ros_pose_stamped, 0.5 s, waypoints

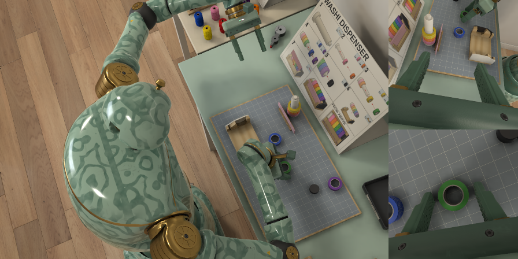R 455 -73 25, 46 -8 -88, -16 -99 0, 59. L 499 263 199, 0 -82 -57, -100 0 1, 66. Base. Camera 189 -494 1469, 3 42 -91, 92 -36 -13
right_pose: {position: {x: 0.4545, y: -0.0731, z: 0.0254}, orientation: {x: 0.967, y: -0.080, z: 0.241, w: 0.021}}
right_gripper: {position: 0.0590}
left_pose: {position: {x: 0.4994, y: 0.2626, z: 0.1987}, orientation: {x: 0.629, y: -0.623, z: 0.327, w: 0.330}}
left_gripper: {position: 0.0660}
base: {forward: 0.0000, left: 0.0000, turn_left: 0.000}

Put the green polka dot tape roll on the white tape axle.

right_pose: {position: {x: 0.4542, y: -0.0732, z: 0.0247}, orientation: {x: 0.967, y: -0.079, z: 0.241, w: 0.020}}
right_gripper: {position: 0.0270}
left_pose: {position: {x: 0.4995, y: 0.2627, z: 0.1985}, orientation: {x: 0.629, y: -0.623, z: 0.327, w: 0.331}}
base: {forward: 0.0000, left: 0.0001, turn_left: 0.000}
